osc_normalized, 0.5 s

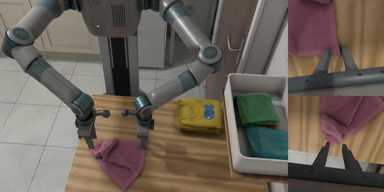R 667 -52 102, -4 1 -100, 100 -7 -4, 40. L 611 172 15, 2 0 -100, -100 7 -2, 36. Base. Camera 1388 198 1184, -68 -2 -74, -2 100 -1

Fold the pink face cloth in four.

[-0.002, -0.001, 0.001, 0.000, 0.000, 0.000, 0.37, 0.056, -0.005, -0.005, 0.000, -0.022, 0.001, 0.73, 0.000, 0.000, 0.000]
